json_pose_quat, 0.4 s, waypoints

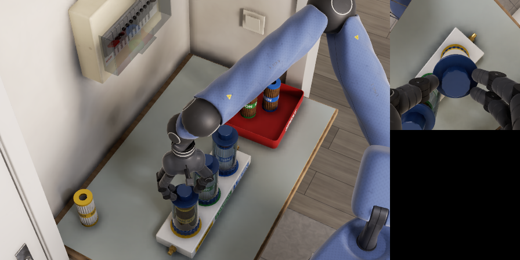R 512 183 1090, 1 0 -100, 42 91 1, 48, tips 0 -36 177, 15 34 178, -15 35 178. Camera -287 648 2472, 54 -34 -77, -55 -84 -1
{"arm": {"position": [0.512, 0.183, 1.090], "rotation": [0.004, 0.216, 0.976, 0.003], "gripper": 0.048, "thumb": [0.000, -0.036, 0.177], "index": [0.015, 0.034, 0.178], "middle": [-0.015, 0.035, 0.178]}}

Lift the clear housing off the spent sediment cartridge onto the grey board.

{"arm": {"position": [0.513, 0.182, 1.089], "rotation": [0.004, 0.215, 0.977, 0.002], "gripper": 0.040, "thumb": [0.000, -0.030, 0.177], "index": [0.015, 0.025, 0.178], "middle": [-0.015, 0.029, 0.178]}}
